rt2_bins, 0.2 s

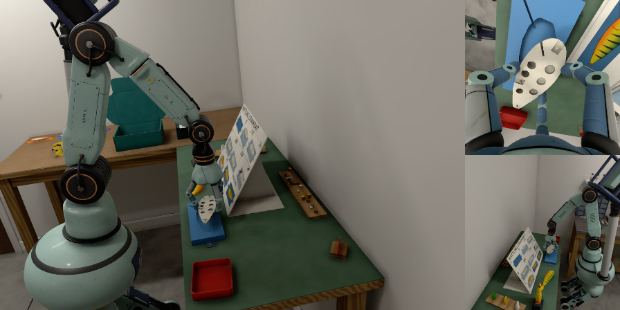R 308 -24 71, 0 0 -100, 98 -20 0, 66, tips 0 -47 147, 35 20 146, -33 17 146. Base. Camera 238 -938 625, 15 91 -40, 97 -21 -10

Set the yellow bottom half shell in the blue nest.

0 121 139 118 129 127 152 163 128 128 128 128 128 128 128 128 128 128 128 128
